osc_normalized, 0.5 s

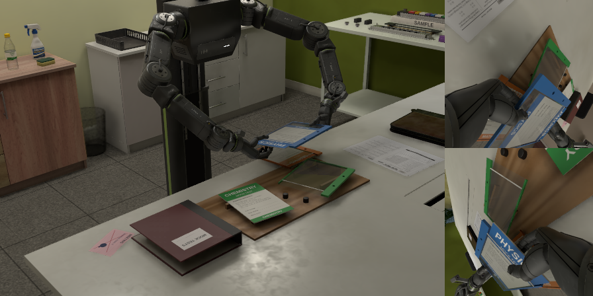R 550 -133 115, 3 99 16, 38 14 -91, 27, tips 12 21 105, 18 58 105, 3 63 105, -10 57 102, -23 58 92. L 567 80 117, -4 -100 3, -31 4 95, 1, tips 13 -31 105, 18 -45 106, 4 -44 105, -10 -41 102, -23 -39 91. Base. Camera 1851 -1435 920, -70 59 -41, 65 76 -3

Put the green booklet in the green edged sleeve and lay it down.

[0.088, -0.540, -0.003, 0.000, 0.000, 0.000, 0.41, 0.000, 0.000, 0.000, 0.000, 0.000, 0.000, 0.000, -0.045, -0.003, 0.000, 0.000, 0.000, 0.000, 0.000, 0.000, 0.000, -0.002, 0.016, -0.089, 0.016, 0.000, 1.00, 0.000, 0.000, 0.000, 0.000, 0.000, 0.000, 0.000, 0.000, 0.000, 0.000, 0.000, 0.000, 0.000, 0.000, 0.000, 0.000, 0.000, 0.000]
